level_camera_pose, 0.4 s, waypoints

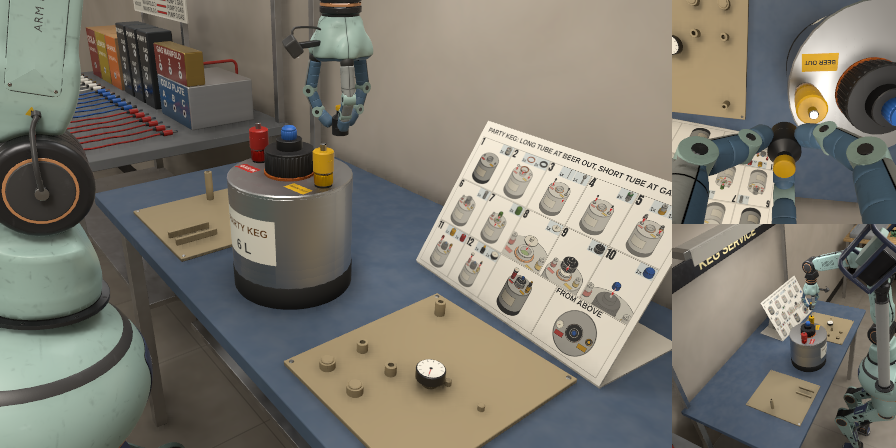R 8 238 867, 1 100 0, -23 0 97, 21, tips 0 -18 147, 16 9 147, -16 9 147. Base. Camera 556, 0 43 90, 100 -1 0
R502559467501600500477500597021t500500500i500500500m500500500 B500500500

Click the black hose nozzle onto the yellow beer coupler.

R495558471500600501474499597006t500508497i490494495m510494495
